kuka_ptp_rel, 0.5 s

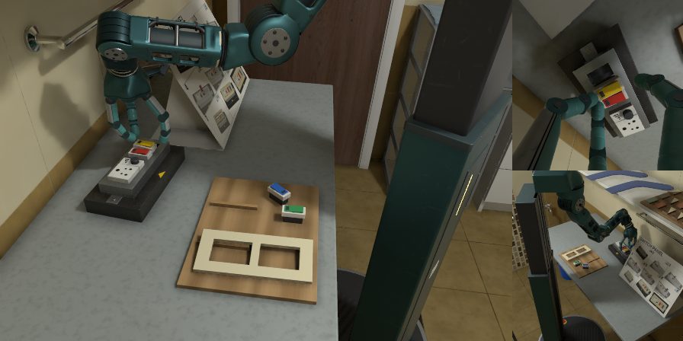R joints -51 27 72 -40 -94 -100, 424 312 100, 0 0 -100, -83 55 0, 36, tips 0 -8 152, 54 31 152, -8 4 152. Torso joints 796. Base. Camera -264 747 572, 51 -63 -59, -77 -64 2

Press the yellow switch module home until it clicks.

PTP_REL {A1 -1.00, A2 -2.99, A3 1.74, A4 -0.04, A5 0.28, A6 1.52}
GRIP(35.1)
